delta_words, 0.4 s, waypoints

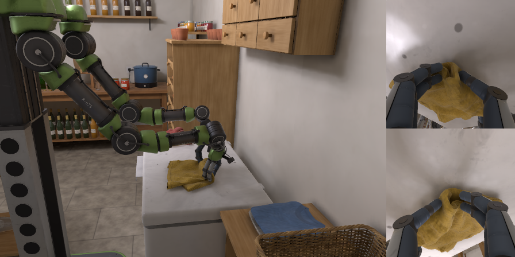R 85 596 1100, -20 98 3, -55 -8 -83, 32, tips 0 -25 145, 12 24 146, -12 24 146. L 64 595 1241, -18 98 -8, 79 9 -61, 27, tips 0 22 144, 12 -22 145, -12 -22 146. Base. Camera 1484, 0 32 95, 100 -1 0

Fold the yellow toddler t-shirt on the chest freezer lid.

R right 21 down 1 away 4 tipaway 1 tipright 6 close 14t500506500i500493499m500494499 L right 21 down 1 away 3 tipaway 1 cw 1 tipright 6 open 6t500504502i500498501m500498501 B500500500
